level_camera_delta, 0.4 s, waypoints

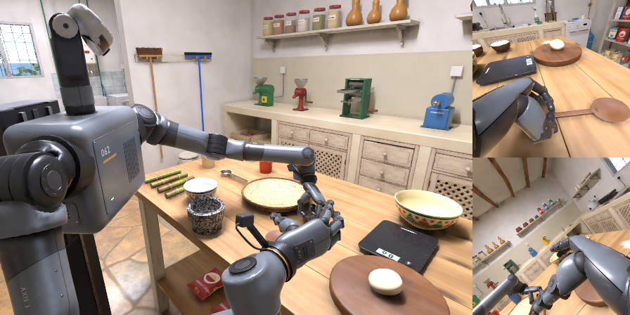R 134 301 498, 10 13 99, 98 -18 -8, 96, tips 17 -13 122, 29 106 123, 6 107 125, -18 107 121. L 240 538 848, -41 87 -29, -67 -7 74, 0, tips 17 -36 107, 24 -52 108, 6 -44 70, -13 -41 62. Camera 563, -1 33 94, 100 2 0

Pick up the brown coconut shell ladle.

R500500500t500500500 L501512497500500500511t500509500i502486501m500500505r500501505
